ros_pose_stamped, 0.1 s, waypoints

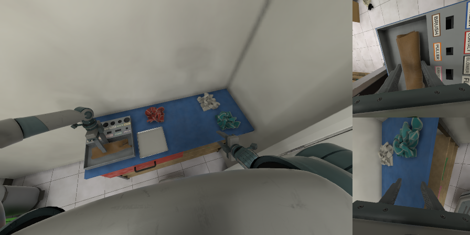R 366 -345 873, 71 0 -71, -71 -1 -71, 61. L 475 378 828, -37 -2 -93, 93 6 -37, 61. Base. Head -12 58. Camera 120 -14 1611, 52 -11 -85, -21 -98 0
right_pose: {position: {x: 0.3658, y: -0.3450, z: 0.8734}, orientation: {x: -0.655, y: 0.651, z: -0.271, w: 0.272}}
right_gripper: {position: 0.0605}
left_pose: {position: {x: 0.4755, y: 0.3780, z: 0.8277}, orientation: {x: -0.671, y: -0.717, z: 0.139, w: 0.130}}
left_gripper: {position: 0.0606}
base: {forward: 0.0000, left: 0.0000, turn_left: 0.000}
head: {pan: -0.210, tilt: 1.014}

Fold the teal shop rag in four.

right_pose: {position: {x: 0.3658, y: -0.3459, z: 0.8731}, orientation: {x: -0.656, y: 0.650, z: -0.273, w: 0.271}}
left_pose: {position: {x: 0.4843, y: 0.3794, z: 0.8549}, orientation: {x: -0.678, y: -0.724, z: 0.095, w: 0.088}}
left_gripper: {position: 0.0681}
base: {forward: -0.0001, left: 0.0004, turn_left: 0.000}
head: {pan: -0.212, tilt: 1.011}
